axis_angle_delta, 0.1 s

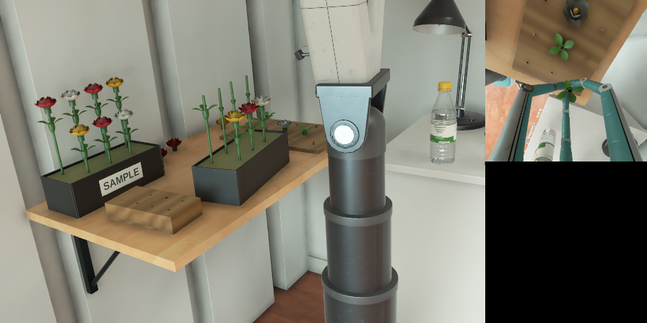R 227 -574 75, 0 1 -100, -30 -96 0, 8, tips 0 -4 199, 10 5 199, -14 8 199. Base. Camera -235 845 498, 45 -82 -35, -89 -44 -10

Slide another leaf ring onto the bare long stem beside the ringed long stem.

position: 1.6 5.4 4.8; rotation: -0.01 0.10 -1.00 12.2; gripper: 0.0; thumb: 0.0 0.1 0.0; index: -0.4 -0.2 -0.1; middle: 0.3 -0.1 -0.1
base: 0.0 0.0 0.0
